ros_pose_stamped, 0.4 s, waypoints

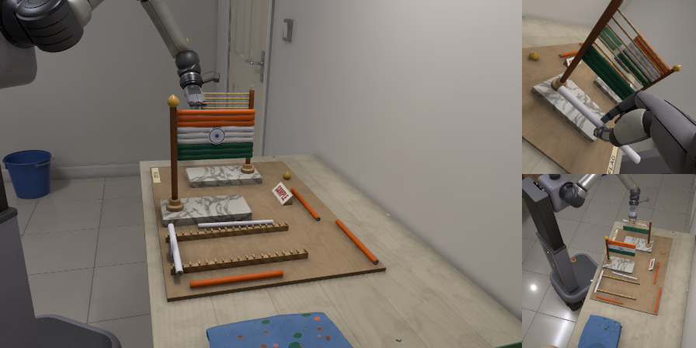R 378 -360 943, -2 -13 -99, -83 -55 9, 3, tips 13 27 105, 13 48 106, 5 37 61, -9 34 54. Base. Camera -643 -846 1257, 89 26 -37, 31 -95 6
pose: {position: {x: 0.3777, y: -0.3597, z: 0.9429}, orientation: {x: 0.880, y: -0.470, z: 0.024, w: 0.062}}
gripper: {position: 0.0031}
thumb: {thumb_x: 0.0125, thumb_y: 0.0269, thumb_z: 0.1051}
index: {index_x: 0.0133, index_y: 0.0483, index_z: 0.1057}
middle: {middle_x: 0.0054, middle_y: 0.0369, middle_z: 0.0611}
ring: {ring_x: -0.0085, ring_y: 0.0337, ring_z: 0.0539}
base: {forward: 0.0000, left: 0.0000, turn_left: 0.000}

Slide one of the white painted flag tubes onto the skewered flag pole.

pose: {position: {x: 0.2394, y: -0.3065, z: 0.9993}, orientation: {x: 0.877, y: -0.475, z: 0.062, w: 0.033}}
gripper: {position: 0.0000}
thumb: {thumb_x: 0.0131, thumb_y: 0.0303, thumb_z: 0.1043}
index: {index_x: 0.0133, index_y: 0.0458, index_z: 0.1049}
middle: {middle_x: 0.0053, middle_y: 0.0365, middle_z: 0.0613}
ring: {ring_x: -0.0085, ring_y: 0.0338, ring_z: 0.0538}
